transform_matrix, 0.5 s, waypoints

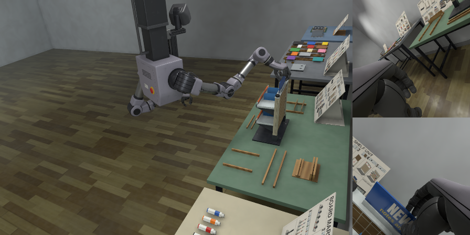R 699 -333 385, 12 -21 -97, 61 -75 24, 23, tips 15 28 124, 22 66 126, 5 65 125, -11 41 64, -27 37 58. L 352 305 84, 26 11 -96, -96 12 -24, 27, tips 15 -26 124, 22 -68 125, 5 -67 125, -11 -40 66, -27 -38 59. Base. Camera -662 -1440 1095, 40 78 -49, 86 -50 -10
right matrix: 0.782 0.612 0.118 0.699 0.622 -0.754 -0.212 -0.333 -0.041 0.239 -0.970 0.385; gripper: 0.023; thumb: 0.015 0.028 0.124; index: 0.022 0.066 0.126; middle: 0.005 0.065 0.125; ring: -0.011 0.041 0.064; little: -0.027 0.037 0.058
left matrix: -0.084 -0.963 0.256 0.352 -0.987 0.116 0.110 0.305 -0.135 -0.243 -0.961 0.084; gripper: 0.027; thumb: 0.015 -0.026 0.124; index: 0.022 -0.068 0.125; middle: 0.005 -0.067 0.125; ring: -0.011 -0.040 0.066; little: -0.027 -0.038 0.059
base: 0.000 0.000 0.000

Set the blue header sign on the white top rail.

right matrix: 0.782 0.612 0.118 0.696 0.622 -0.754 -0.212 -0.329 -0.041 0.239 -0.970 0.404; thumb: 0.015 0.029 0.124; middle: 0.005 0.066 0.125; ring: -0.012 0.041 0.065; little: -0.028 0.037 0.059
left matrix: -0.089 -0.963 0.254 0.351 -0.987 0.119 0.106 0.305 -0.133 -0.241 -0.961 0.084; ring: -0.012 -0.040 0.065
